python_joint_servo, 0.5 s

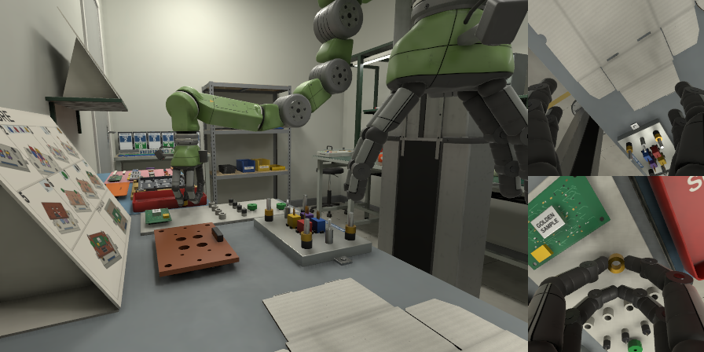R joints 0 8 33 58 138 122 -103, 552 -198 42, 0 0 -100, -50 -87 0, 14, tips 19 -14 146, 18 16 146, -18 7 142, -18 -4 142. L joints 32 -25 79 61 116 153 -130, 405 397 173, 0 0 -100, 83 -56 0, 126, tips 18 74 147, 18 -74 147, -18 -74 147, -18 74 147. Torso joints 765. Base. Camera 661 585 228, -38 -91 -16, -92 39 -1
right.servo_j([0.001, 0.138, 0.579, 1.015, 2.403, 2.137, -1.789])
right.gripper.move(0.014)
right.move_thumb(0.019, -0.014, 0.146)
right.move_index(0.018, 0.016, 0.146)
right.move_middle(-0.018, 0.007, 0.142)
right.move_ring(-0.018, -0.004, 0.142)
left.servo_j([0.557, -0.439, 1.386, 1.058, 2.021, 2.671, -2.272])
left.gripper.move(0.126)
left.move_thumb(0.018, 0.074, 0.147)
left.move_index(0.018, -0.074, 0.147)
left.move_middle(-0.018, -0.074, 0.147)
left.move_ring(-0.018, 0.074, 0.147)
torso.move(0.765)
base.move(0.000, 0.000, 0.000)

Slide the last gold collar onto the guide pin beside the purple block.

right.servo_j([-0.181, -0.233, 0.810, 1.301, 2.238, 2.393, -1.774])
right.gripper.move(0.000)
right.move_thumb(0.019, -0.003, 0.141)
right.move_index(0.018, 0.000, 0.140)
right.move_middle(-0.018, 0.003, 0.141)
right.move_ring(-0.018, 0.000, 0.140)
left.servo_j([0.557, -0.437, 1.384, 1.058, 2.021, 2.670, -2.270])
